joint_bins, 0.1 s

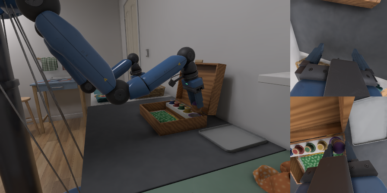R joints 9 30 89 0 -103 1, 642 -303 113, 27 -5 -96, -17 -98 0, 40. L joints -10 22 102 0 -109 -91, 581 130 105, 24 -5 -97, -95 17 -24, 94. Torso joints 658. Base. Camera 107 -834 332, 44 87 -24, 89 -46 -4

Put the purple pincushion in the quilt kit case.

127 127 128 128 130 129 103 128 128 128 128 128 128 255 128 128 128 128
